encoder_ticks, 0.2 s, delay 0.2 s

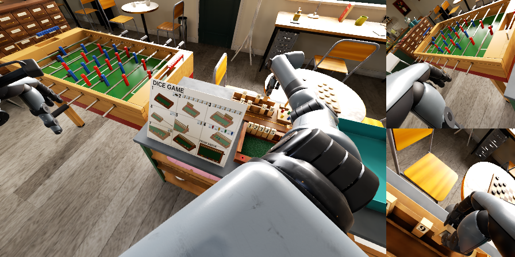R joints 9 64 10 53 50 -72 25, 402 -775 85, -16 25 -95, 51 -81 -30, 9, tips 17 34 123, 25 60 124, 6 59 124, -13 40 61. L joints 60 65 -39 134 61 -97 72, 516 123 354, 0 0 -100, -100 0 0, 96, tips 17 13 122, 29 -106 123, 6 -107 125, -18 -107 121. Torso joints 720. Base. Head -34 54. Camera 111 -41 625, 49 -33 -81, -56 -83 0
2156,2781,2165,2651,2615,1229,2329,9,17,34,123,25,60,124,6,59,124,-13,40,61,2733,2786,1604,3572,2745,940,2871,96,17,13,122,29,-106,123,6,-107,125,-18,-107,121,720,0,0,2048,1661,2663

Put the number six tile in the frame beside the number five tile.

1951,2757,2375,2903,2623,1116,2382,0,19,50,117,24,53,122,6,50,120,-13,41,57,2734,2787,1605,3573,2747,938,2871,96,17,13,122,29,-106,123,6,-107,125,-18,-107,121,719,0,0,2048,1661,2662
